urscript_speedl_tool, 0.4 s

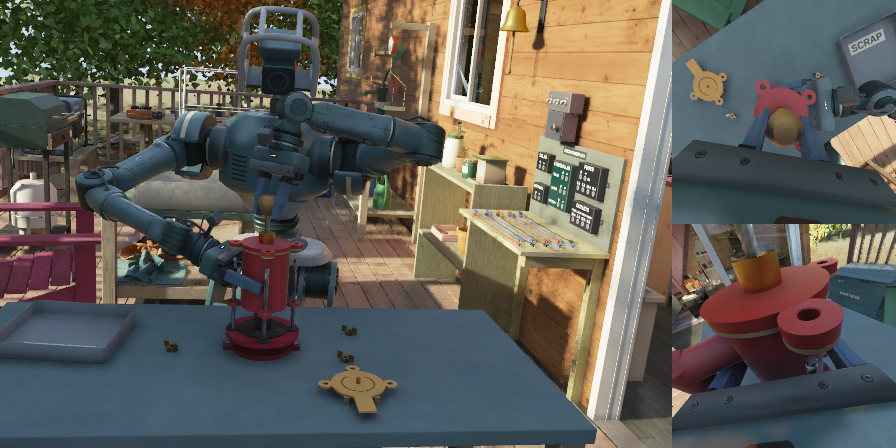R -111 437 1267, 92 28 -26, -27 0 -96, 94. L -113 296 1266, -18 95 -25, -80 0 60, 38. Base. Camera 587, 2 24 97, 100 -7 0

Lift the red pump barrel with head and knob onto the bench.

speedl(in_tool([0.180, -0.001, -0.052, 0.00, 0.02, -0.01]), a=5) # right
rq_move(60) # right
speedl(in_tool([0.059, -0.002, -0.179, 0.00, 0.01, 0.00]), a=5) # left
rq_move(254) # left
set_base([0.000, 0.000, 0.000])
